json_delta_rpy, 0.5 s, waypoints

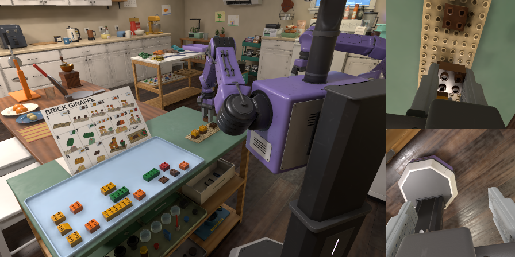R 355 -260 291, 0 0 -100, 0 -100 0, 94. L 586 116 84, 0 0 -100, -87 -49 0, 31. Base. Camera -465 564 618, 84 -29 -46, -34 -94 -2

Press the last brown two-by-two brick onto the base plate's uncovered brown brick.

{"right": {"position": {"x": 0.0, "y": 0.2, "z": 0.0}}, "left": {"position": {"x": 35.4, "y": -51.9, "z": -18.2}, "rotation": {"roll": -0.3, "pitch": -0.4, "yaw": 0.0}, "grip": 0.23}, "base": {"forward": 0.1, "left": 0.0, "turn_left": 0.0}}
